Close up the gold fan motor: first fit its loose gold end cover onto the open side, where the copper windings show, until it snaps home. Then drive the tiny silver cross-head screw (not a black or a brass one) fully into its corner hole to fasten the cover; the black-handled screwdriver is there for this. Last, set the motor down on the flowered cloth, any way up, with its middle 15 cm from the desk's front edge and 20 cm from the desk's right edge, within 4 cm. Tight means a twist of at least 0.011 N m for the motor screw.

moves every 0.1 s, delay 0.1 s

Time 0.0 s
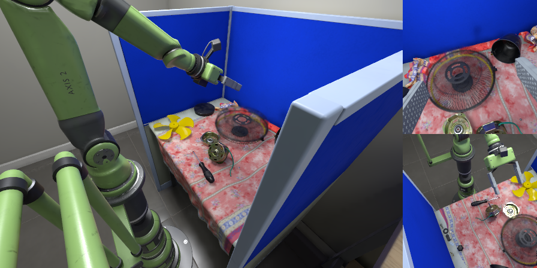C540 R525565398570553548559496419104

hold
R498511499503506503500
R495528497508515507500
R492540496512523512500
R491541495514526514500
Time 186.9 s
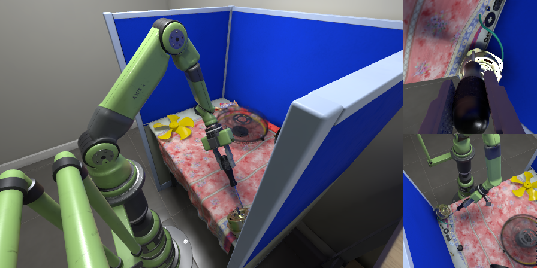C540 R527628347537572441580443480031

hold
hold
R501501499501503497500
R502500498507515486500
R502499498514529473500
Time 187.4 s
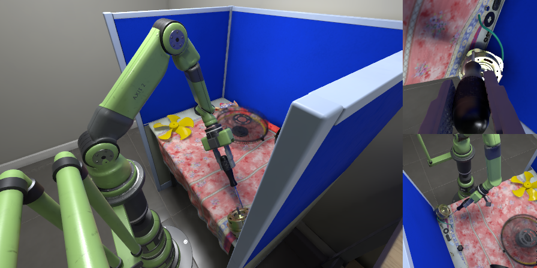C540 R527628347537572441578441477031

R502498498519537465500
R501498498520539464500
R501498498521540463500
R500499498520540463500
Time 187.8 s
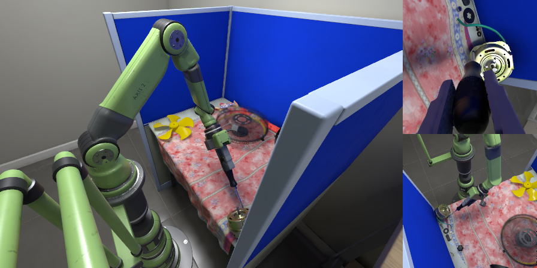C540 R528627346541569440525429434031

R500499498520540463500
R500499498521540464500
R499499497521540463500
R498499497521540463500
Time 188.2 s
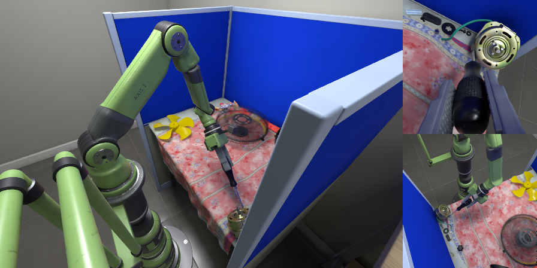C540 R528627346541566437454455424031

R498500498521540463500
R498500498521539464500
R497500498520539463500
R497501498521540463500
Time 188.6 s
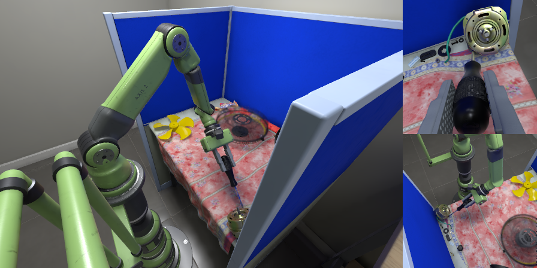C540 R527626345539564433411508456031

R497501499521540463500
R497501499521540463500
R497502500520539464500
R498502500521540463500
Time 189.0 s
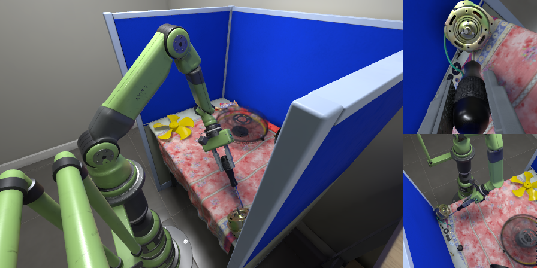C540 R526627344535564432420558514031

R498502501520540464500
R498502501521540463500
R499503502521540463500
R499503502521540463500
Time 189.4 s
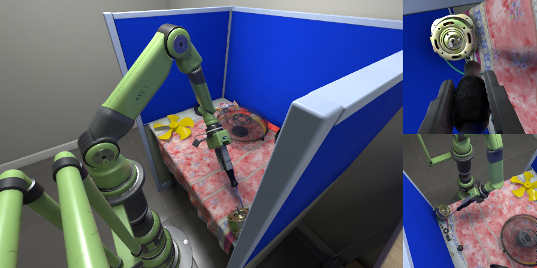C540 R525627345531567432476574562031

R500503502521540464500
R500502502521540463500
R501502502521539463500
R501502502521539463500
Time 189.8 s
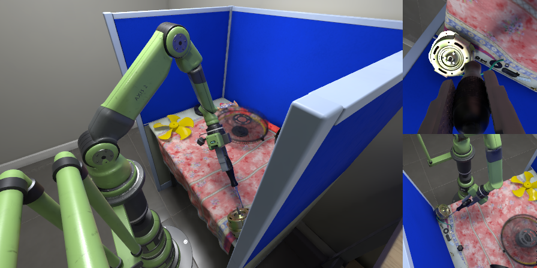C540 R525628346530570435547548574031

R502502502521540463500
R502501502521540464500
R503501502521540463500
R502500501519537466500
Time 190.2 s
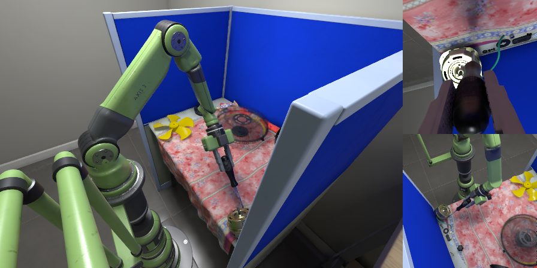C540 R526629346532573439591495542031

R501500500513525477500
R501500500
hold
hold
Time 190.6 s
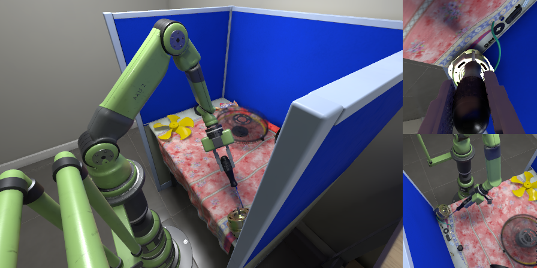C540 R527629347535573441593466513031

hold
R498498502
R497495505499498503500
R499494506493489514500
R502494506486477527500
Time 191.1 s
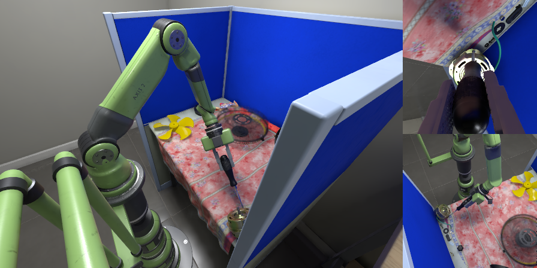C540 R526628347534573441593467513031

R501496503482468535500
R498497502482463537500
R497497500482461538500
R497496500482460538500
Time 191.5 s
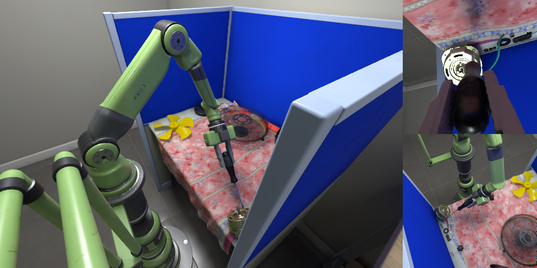C540 R526626349528572437586511550031

R498496499482460538500
R499497500482461538500
R499497499481461538500
R500497499482461537500
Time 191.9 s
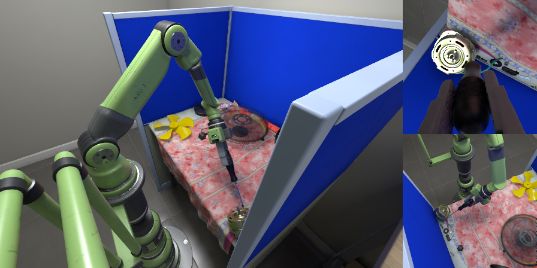C540 R525625349526570433532559574031

R500497498482460537500
R501498498482461538500
R502498498482461538500
R503498499482461538500
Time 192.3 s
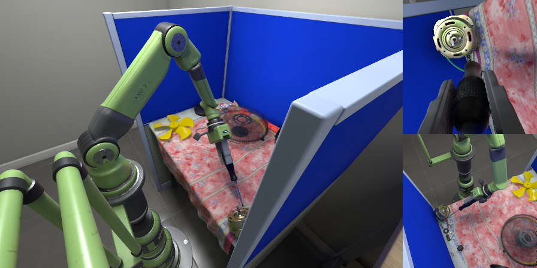C540 R525624348528566430460574554031

R503498500482461537500
R502498500482461537500
R503499500482461538500
R503499501482461538500
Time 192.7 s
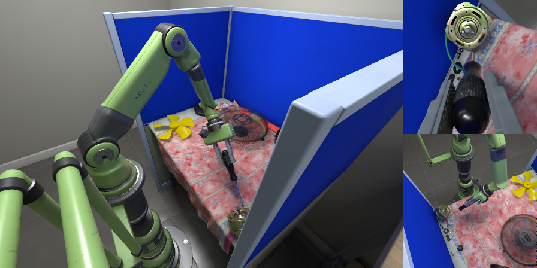C540 R526623348532564430412547504031

R503500501482461537500
R502500502482460538500
R502500502482461538500
R502500502482461538500
